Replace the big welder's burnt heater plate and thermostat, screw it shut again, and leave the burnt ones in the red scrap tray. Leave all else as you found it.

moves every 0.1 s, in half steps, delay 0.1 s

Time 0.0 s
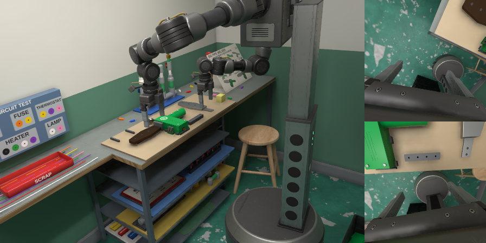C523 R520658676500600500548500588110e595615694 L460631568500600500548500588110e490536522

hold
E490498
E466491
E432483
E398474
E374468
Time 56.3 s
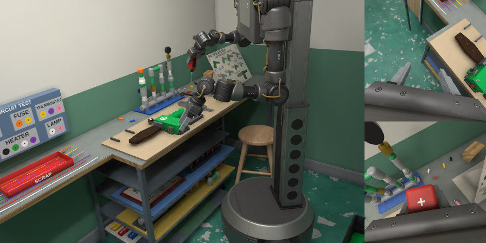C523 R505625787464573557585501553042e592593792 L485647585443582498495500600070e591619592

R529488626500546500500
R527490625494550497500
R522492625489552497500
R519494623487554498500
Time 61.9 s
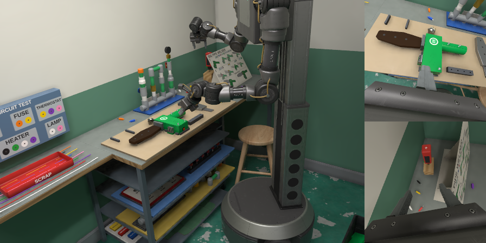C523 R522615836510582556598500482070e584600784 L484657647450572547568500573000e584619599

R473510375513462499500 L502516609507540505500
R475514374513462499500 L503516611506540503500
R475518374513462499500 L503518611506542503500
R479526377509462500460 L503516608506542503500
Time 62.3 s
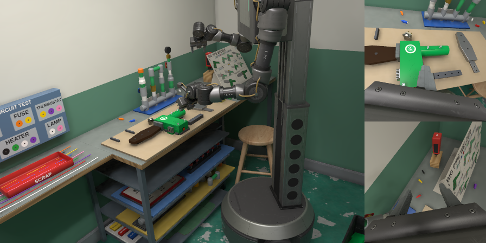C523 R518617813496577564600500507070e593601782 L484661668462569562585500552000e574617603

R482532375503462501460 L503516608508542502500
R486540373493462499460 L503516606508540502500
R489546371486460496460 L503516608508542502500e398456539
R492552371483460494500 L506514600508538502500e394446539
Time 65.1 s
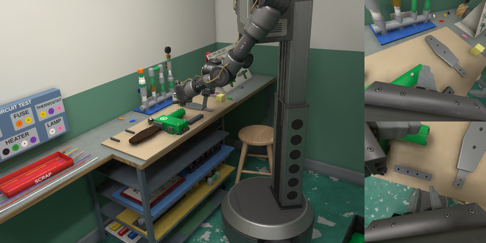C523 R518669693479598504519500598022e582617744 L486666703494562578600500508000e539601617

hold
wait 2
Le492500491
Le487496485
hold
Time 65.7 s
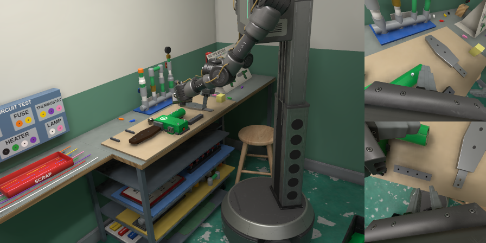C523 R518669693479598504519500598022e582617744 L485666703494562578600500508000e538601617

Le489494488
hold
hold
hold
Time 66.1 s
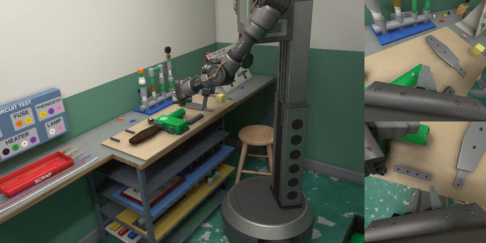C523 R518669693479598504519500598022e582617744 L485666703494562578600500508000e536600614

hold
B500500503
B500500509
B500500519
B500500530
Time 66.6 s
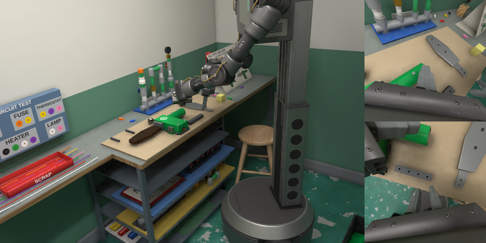C523 R517669692479598504517500599022e582617744 L485666701493562578600500509000e536600613

R499500498 L501498497 B500500540
R499500498500498500500 B500500549
L501500497 B500500556
R501500497 L499500498 B500500563
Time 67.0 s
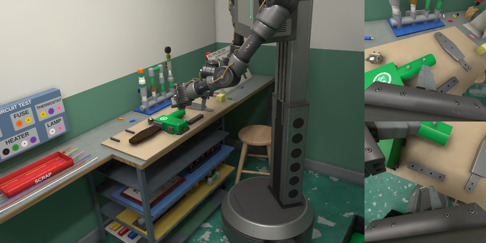C523 R514669681479598501505500600022e573617741 L481666687483562577598500521000e542601606

L499500498 B500500569
B500500575
L501500498 B500500581
B500500585
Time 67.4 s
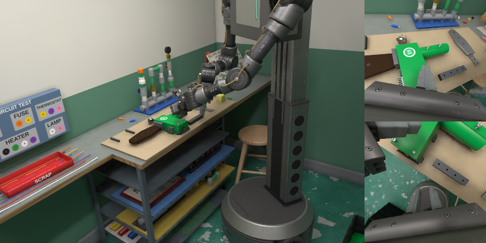C523 R513669663479598497484500599022e559617734 L479666661468562572592500540000e554600596

B500500585
B500500586
B500500587
B500500585
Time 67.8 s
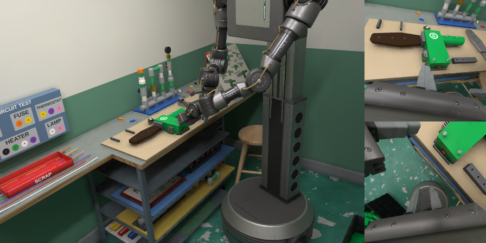C523 R515669640481598492461500592022e543617721 L483666631452562562579500561000e572601585

B500500582
B500500580
B500500576
B500500570
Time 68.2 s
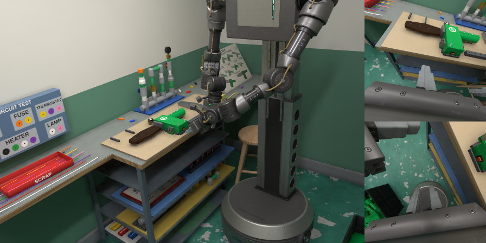C523 R522669623483598488443500582022e531617705 L492666607440562551565500576000e591601580

B500500563
B500500554
L499500502 B500500547
B500500537
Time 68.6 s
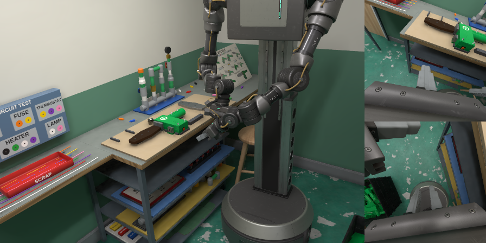C523 R531669607485598485428500569022e525617691 L506666585431562538548500587000e606601579

B500500527
R499500502 L499500502 B500500517
L496500502
B505500499
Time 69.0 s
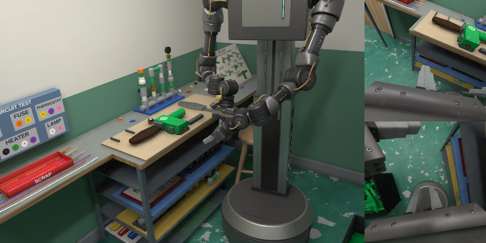C523 R536669602486598484423500564022e523617684 L511666579429562533542500591000e613601579

B516500489
R498500499 B529500480
B541499471
R494504494501502498500 L496504495 B551498463
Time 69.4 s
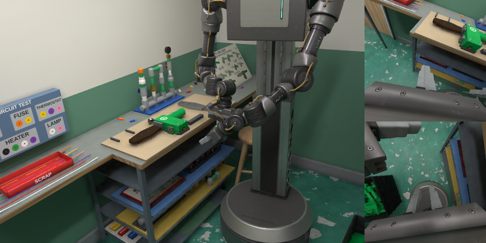C523 R532669600486598484425500566022e520617681 L507666577429562534544501590000e609600574

B558498459
B564497456
L499500502 B568497454
B569497453
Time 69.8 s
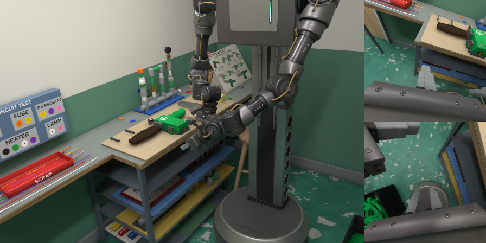C523 R510669587484598486435500576022e512617670 L483666568435562544556500583000e587601555

B568497455
B563497456
B557498461
B548498468
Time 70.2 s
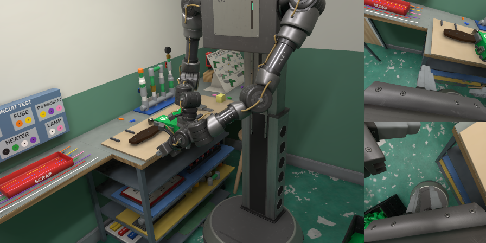C523 R487670575483598489445500583022e500617659 L457667560441562552566500575000e559600534

B538499475
B525499482
L504498499 B513500492
R504496501 B503500494
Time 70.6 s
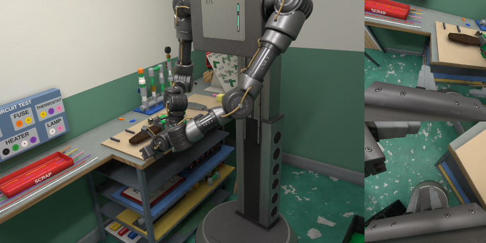C523 R475670571482598490450500587022e492617653 L444667558444562556571500571000e541600524

B500500490
B499500479
L500500502 B500500467
R496502501 L496502501 B500500457
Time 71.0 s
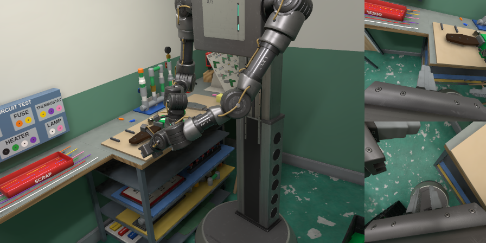C523 R474669575482598490454500589022e493617654 L443666562446562558573500568000e538600524

B500500449
B500500442
L502498504 B500500435
B500500427
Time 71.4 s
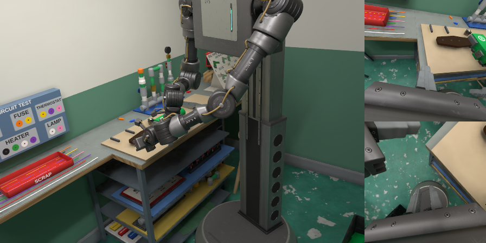C523 R470669588480598493467500595022e500617663 L437666580456562565583500556000e527600528

B500500422
L498500500500502500500 B500500419
L500500500 B500500415
R500500502 B500500415
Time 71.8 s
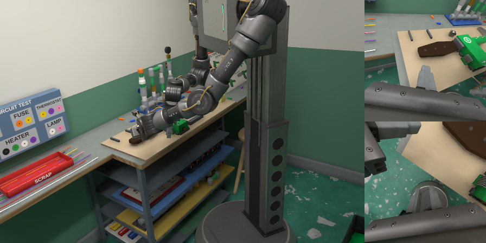C523 R469669608479598498489500599022e515617675 L435666609472562574593500536000e511600537

B500500414
B500500415
B500500416
B500500419
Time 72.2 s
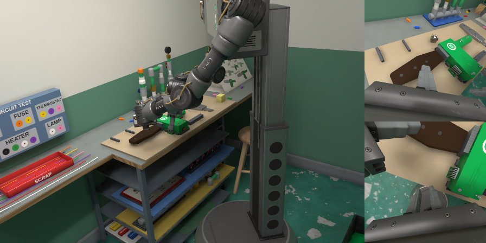C523 R473669630479598503514500599022e533617684 L440666639490562578599500512000e496600551

B500500424
B500500431
B500500438
B500500445
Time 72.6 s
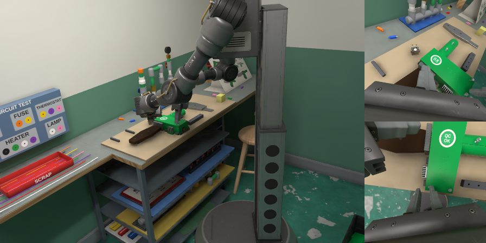C523 R480669649480598507534500594022e551617688 L450666663507562578600500491000e486600566

B500500453
R499500499 B500500463
L499500499 B500500473
B500500482
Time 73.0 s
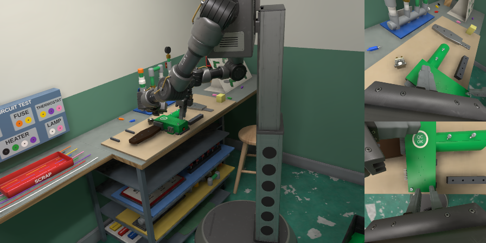C523 R486669658481598509546500589022e562617688 L458666677517562577598500478000e481600577

R500500497 L498500496500498500500
hold
hold
hold
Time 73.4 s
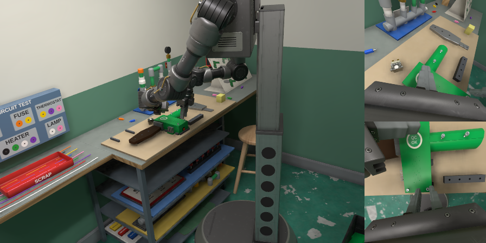C523 R487669660482598510548500588022e565617688 L460666679518562577597500477000e481600579

hold
hold
hold
Le483494492
Le471488487
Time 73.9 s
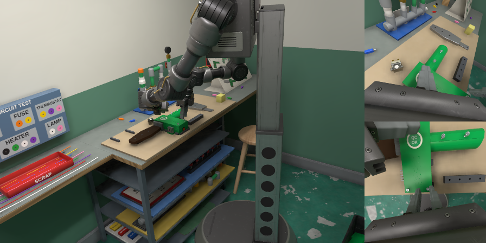C523 R487670660482598510548500588022e565617688 L459666679518562577597500477000e481601579

Le465484484
Le468484487
Le468482487
Le468482490
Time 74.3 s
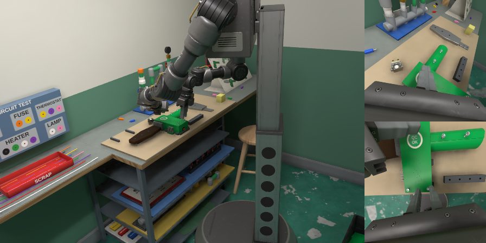C523 R487669659482598510548500588022e565617688 L459666679518562577597500477000e475598576

Le467480491
Le469478493
Le470478497
R502508504 L500510503e482480511
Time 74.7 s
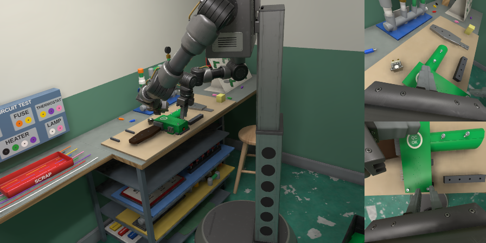C523 R487670660482598510548500588022e565617688 L460666679518562577597500477000e469594574

R503518511500502500500 L500524506e500488527
R502528513 L502536510500502500500e516494542
R500530508 L503538511
R501522501 L502534510500502500500
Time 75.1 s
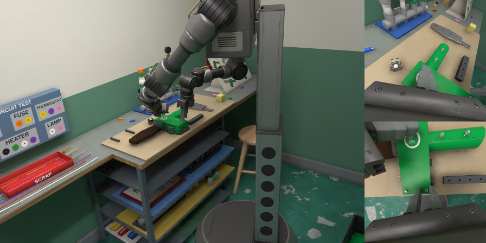C523 R487672661482598510548500588022e564617691 L460670679518562577597500477000e468592578

L502528504
L500516503
L501518496
R499500501500500500478
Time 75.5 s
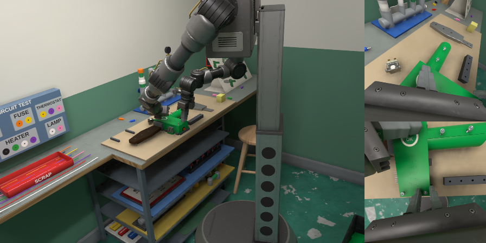C523 R488675661482598510548500588022e563616694 L460673681519560577597500476000e472591586

hold
hold
hold
hold
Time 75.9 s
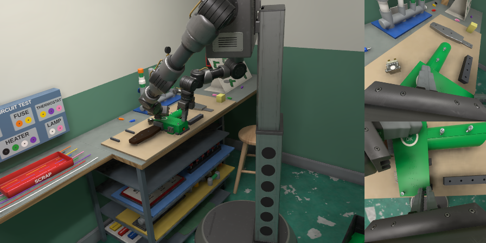C523 R488675661482598510548500588008e563616694 L460673682519560578597500476000e472591586

R497498500
R497494500
R499492501
hold
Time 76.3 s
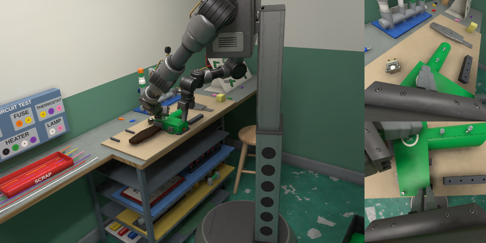C523 R488674661482598510548500588008e563616693 L460673682519560578597501476000e472591586

hold
hold
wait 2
R496502502
R494502503
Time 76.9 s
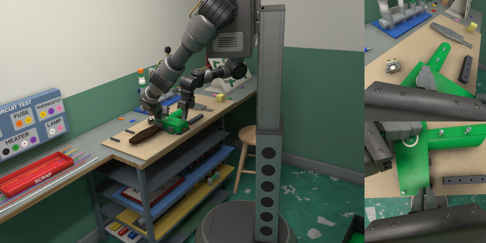C523 R488674661482598510548500588008e564616693 L460673682519560578597501476000e472591586

hold
hold
R496474502
R500450506
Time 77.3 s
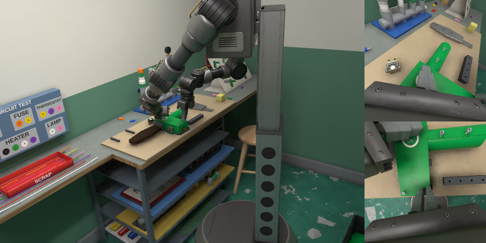C523 R488674661482598510548500588008e563616692 L460673682519560578597501476000e472591586

R509448525
R524468550
R534498578
R540522589
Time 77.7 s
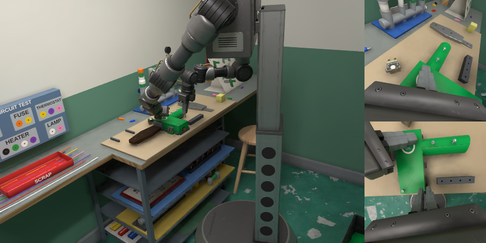C523 R490666667482598510548500588008e570617684 L460673681519560578597501476000e472591586

R529546571
R514556541
R502542515
hold
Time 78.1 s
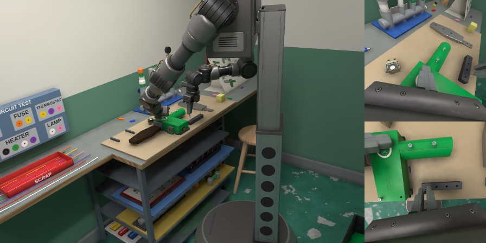C523 R495673678481598510548500588008e578615690 L460673682519560578597501476000e472591586

hold
hold
hold
R496506499503500506500
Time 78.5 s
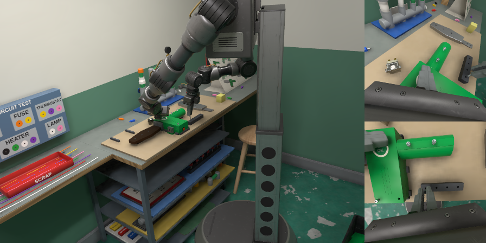C523 R495675678481598510548500588008e578615693 L460673681519560578597501476000e472591586

R494512497508500512500
R500518503508500512500
R504520507
R503516503
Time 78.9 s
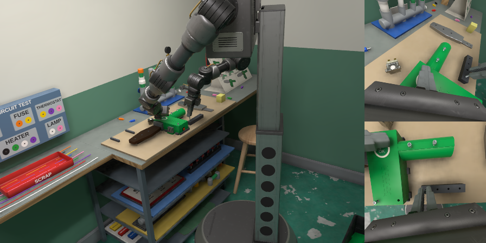C523 R495677678475596514549499587008e571609711 L460673682519560578597500476000e472591586

R501510499
R501510499501500499500
R500510500
hold
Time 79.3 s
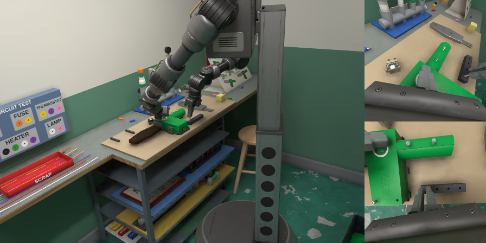C523 R495677678475596515549500587008e570608714 L460673681519560578597501476000e472591586

hold
R499502501
R499496501
R499494501
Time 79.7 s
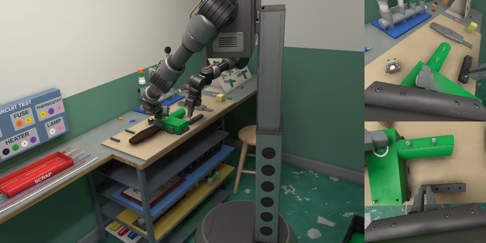C523 R496677678475596514549500587008e570608714 L460673682519560578597501476000e472591586

R499496501
hold
hold
hold
R494500497494500497500
